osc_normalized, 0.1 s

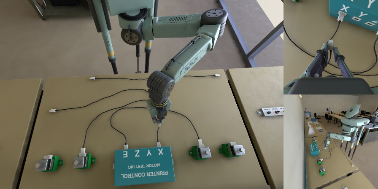R 669 -28 87, 24 -2 -97, 4 -100 3, 16. Base. Camera 791 -156 711, -39 15 -91, 32 95 1

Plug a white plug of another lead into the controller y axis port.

[0.032, -0.071, -0.017, 0.014, 0.055, -0.080, 1.00, 0.000, 0.000, 0.000]
